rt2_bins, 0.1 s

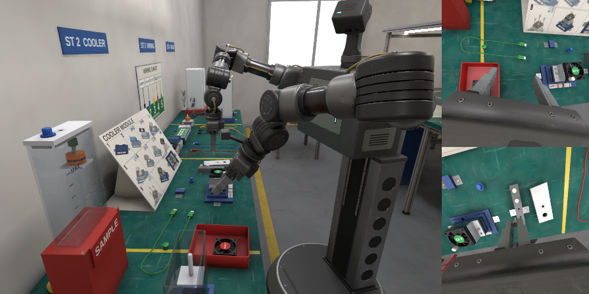R 505 -187 125, 1 0 -100, -26 -96 0, 10. L 557 183 151, 54 -31 -79, -50 -87 0, 76. Base. Camera 701 826 506, -21 -91 -35, -97 22 -1

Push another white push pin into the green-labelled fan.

0 132 144 131 128 128 128 254 128 128 128 128 128 128 79 128 128 128
